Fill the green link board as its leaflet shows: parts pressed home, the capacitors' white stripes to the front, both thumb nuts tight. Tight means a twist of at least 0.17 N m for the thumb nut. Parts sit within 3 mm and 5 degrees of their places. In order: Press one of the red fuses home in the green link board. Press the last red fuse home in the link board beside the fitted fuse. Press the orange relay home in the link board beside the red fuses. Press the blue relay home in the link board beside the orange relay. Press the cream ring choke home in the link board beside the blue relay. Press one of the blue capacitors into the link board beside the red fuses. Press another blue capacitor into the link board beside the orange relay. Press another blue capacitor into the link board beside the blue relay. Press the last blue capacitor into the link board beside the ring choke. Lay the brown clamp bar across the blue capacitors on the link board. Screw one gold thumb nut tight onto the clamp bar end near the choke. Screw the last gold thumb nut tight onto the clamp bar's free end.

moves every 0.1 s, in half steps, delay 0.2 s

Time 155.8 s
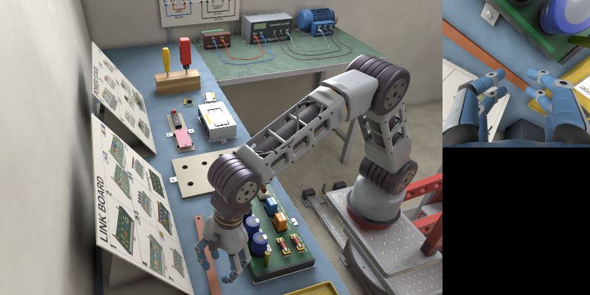C538 R497667357488599492574504432034t519475646i518525646m482525647r482475647e581583412

R499496510482584502500
R499496510480582501500
R499498510478582499500
R499496510478582497500
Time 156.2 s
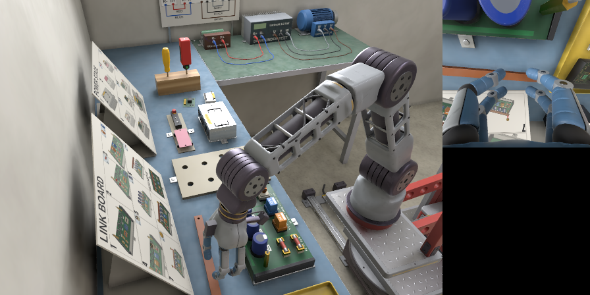C538 R497666359481597488524493403034t519475646i518525646m482525647r482475647e585581415

R499496508476582497500
R499498508474582497500
R501496510474582497500
R501496510472580496500
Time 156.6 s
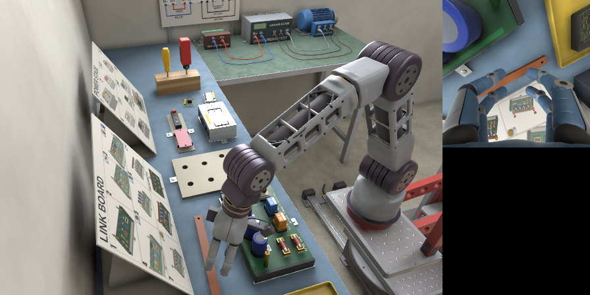C538 R496666360475595484468476408034t519475646i518525646m482525647r482475647e588578418

R499498510471580494500
R499496510471578494500
R499498510471574494500
R499496508474562495500
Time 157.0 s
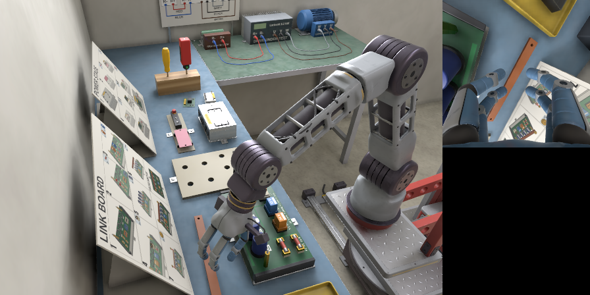C538 R496665362469593481429464440034t519475646i518525646m482525647r482475647e591577420

R499498506478548495500
R500498502486530496500
R500500502
hold
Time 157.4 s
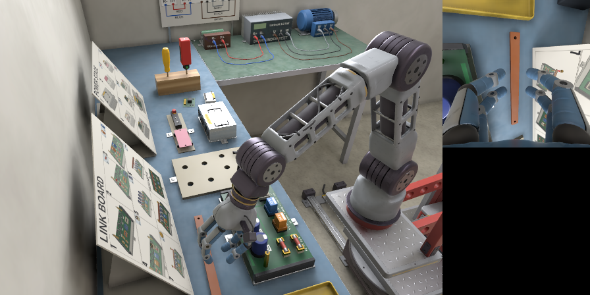C538 R496664363464591478410460481034t519475646i518525646m482525647r482475647e593575423

hold
hold
R496506497505500493500
R493512493510500483500
R485522490518500472500
